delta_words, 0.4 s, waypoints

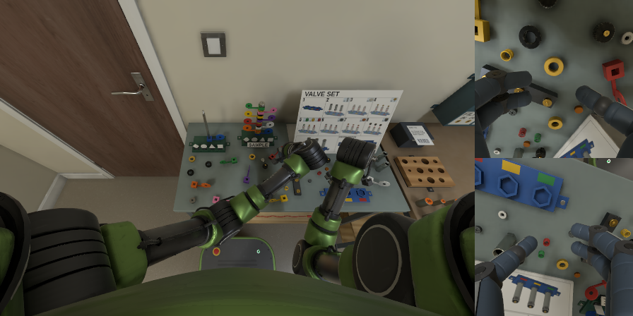R 387 640 284, 0 100 0, -93 0 -38, 38, tips 0 -28 146, 12 27 147, -12 27 147. L 204 699 352, 0 100 0, -34 0 94, 44, tips 0 31 130, 12 -30 131, -12 -30 130. Base. Head 0 60. Camera 1551, 0 87 50, 100 0 0

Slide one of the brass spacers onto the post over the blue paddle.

R right 0 close 1t500500500i500500500m500500500 L right 2 down 71 tipaway 0 close 1t500499500i500501500m500500500 B500500500
